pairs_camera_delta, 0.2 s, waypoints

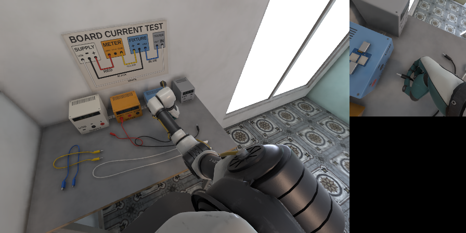R -52 -4 871, -50 47 72, 84 6 54, 1, tips 18 35 106, 19 56 108, 6 45 63, -10 43 56, -22 42 51. Base. Head -40 49. Camera 685, 0 -66 -75

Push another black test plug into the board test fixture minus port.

position x=+0 y=+0 z=+0 grip=-1 thumb thumb_x=+1 thumb_y=+6 thumb_z=-3 index index_x=+1 index_y=-6 index_z=-3 middle middle_x=+0 middle_y=+0 middle_z=+0 ring ring_x=+0 ring_y=+0 ring_z=+0 little little_x=+0 little_y=+0 little_z=+0 | base forward=+0 left=+0 turn_left=+0.0
